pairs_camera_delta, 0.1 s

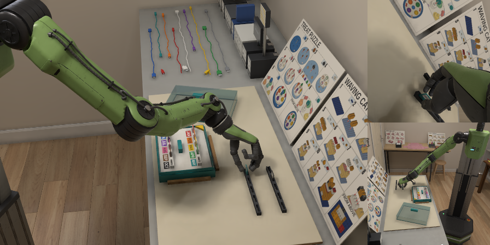R 189 132 1462, 11 98 14, 99 -12 5, 15, tips 15 32 125, 23 62 125, 6 62 126, -10 40 66. Base. Camera 1789, -5 -83 -55

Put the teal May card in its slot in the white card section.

position x=+0 y=+0 z=+0 rotation rx=-0.1 ry=+0.0 rz=-0.1 grip=-11 thumb thumb_x=+0 thumb_y=+6 thumb_z=+0 index index_x=+0 index_y=-5 index_z=+0 middle middle_x=+0 middle_y=-6 middle_z=+0 ring ring_x=+0 ring_y=+0 ring_z=+0 | base forward=+0 left=+0 turn_left=+0.0
